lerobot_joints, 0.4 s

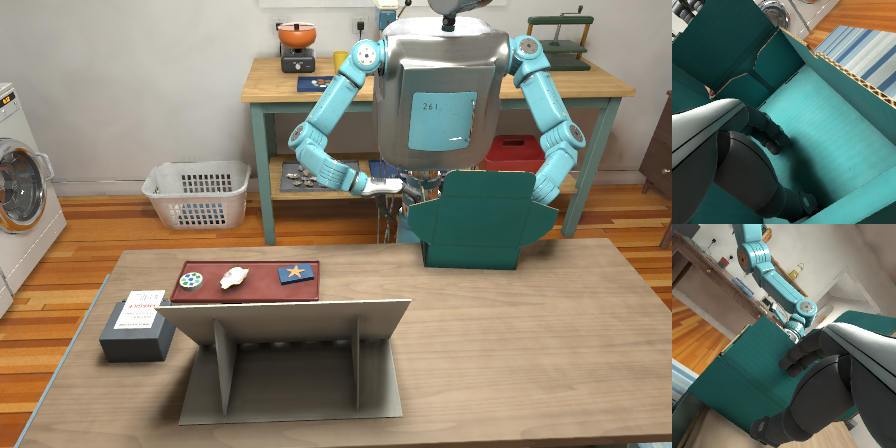R joints 33 38 -21 91 105 -72 -68, 477 -168 899, 7 50 -86, 12 86 50, 65, tips 15 7 125, 21 86 126, 4 87 125. L joints 59 17 -58 66 81 -68 -60, 522 48 797, 1 -1 -100, 3 100 0, 61, tips 16 -8 124, 21 -85 125, 4 -84 125. Torso joints 288. Base. Camera 1522 -397 1592, -82 4 -57, 5 100 0
{"right_j1.pos": 33.1, "right_j2.pos": 38.3, "right_j3.pos": -20.9, "right_j4.pos": 90.9, "right_j5.pos": 104.8, "right_j6.pos": -72.3, "right_j7.pos": -68.3, "right_grip.pos": 67, "right_thumb_x.pos": 15.4, "right_thumb_y.pos": 6.9, "right_thumb_z.pos": 124.6, "right_index_x.pos": 20.8, "right_index_y.pos": 86.4, "right_index_z.pos": 125.5, "right_middle_x.pos": 3.6, "right_middle_y.pos": 86.9, "right_middle_z.pos": 125.2, "left_j1.pos": 58.9, "left_j2.pos": 17.4, "left_j3.pos": -57.7, "left_j4.pos": 66.4, "left_j5.pos": 80.7, "left_j6.pos": -68.4, "left_j7.pos": -60.1, "left_grip.pos": 64, "left_thumb_x.pos": 15.6, "left_thumb_y.pos": -8.4, "left_thumb_z.pos": 124.3, "left_index_x.pos": 21.2, "left_index_y.pos": -84.5, "left_index_z.pos": 125.3, "left_middle_x.pos": 4.0, "left_middle_y.pos": -84.3, "left_middle_z.pos": 125.1, "t1.pos": 287.9, "forward.pos": 0.0, "left.pos": 0.0, "turn_left.pos": 0.0}

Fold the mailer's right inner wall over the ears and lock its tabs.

{"right_j1.pos": 35.5, "right_j2.pos": 35.6, "right_j3.pos": -23.2, "right_j4.pos": 89.6, "right_j5.pos": 103.0, "right_j6.pos": -72.0, "right_j7.pos": -67.6, "right_grip.pos": 60, "right_thumb_x.pos": 15.4, "right_thumb_y.pos": 10.9, "right_thumb_z.pos": 124.7, "right_index_x.pos": 20.8, "right_index_y.pos": 82.4, "right_index_z.pos": 125.5, "right_middle_x.pos": 4.6, "right_middle_y.pos": 82.1, "right_middle_z.pos": 125.2, "left_j1.pos": 58.2, "left_j2.pos": 16.9, "left_j3.pos": -57.8, "left_j4.pos": 64.3, "left_j5.pos": 80.8, "left_j6.pos": -67.8, "left_j7.pos": -61.9, "left_grip.pos": 61, "left_thumb_x.pos": 12.8, "left_thumb_y.pos": -13.2, "left_thumb_z.pos": 124.4, "left_index_x.pos": 21.8, "left_index_y.pos": -86.7, "left_index_z.pos": 125.4, "left_middle_x.pos": 3.3, "left_middle_y.pos": -86.0, "left_middle_z.pos": 126.1, "t1.pos": 287.1, "forward.pos": 0.0, "left.pos": 0.0, "turn_left.pos": 0.0}
